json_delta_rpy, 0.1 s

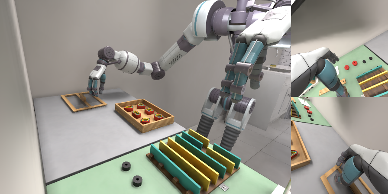R 617 -482 90, 1 1 -100, 88 47 1, 30, tips 22 33 153, 34 83 154, 9 83 155. L 598 279 333, 0 0 -100, -100 0 0, 119, tips 22 14 152, 30 -130 154, 6 -130 154. Base. Camera 991 404 416, -61 -72 -34, -78 63 7

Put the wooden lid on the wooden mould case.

{"right": {"position": {"x": 7.7, "y": -17.6, "z": 0.0}, "rotation": {"roll": 0.0, "pitch": -0.1, "yaw": -3.8}}}
